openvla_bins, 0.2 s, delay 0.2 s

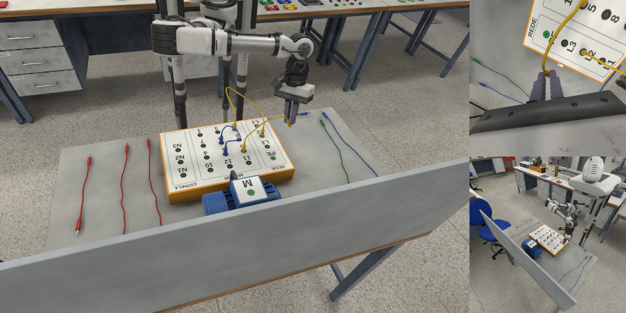R 179 -120 899, -2 84 55, -79 -35 50, 10. Base. Camera 746, 5 -67 -74

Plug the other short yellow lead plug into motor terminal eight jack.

119 124 121 123 98 101 0 128 128 128
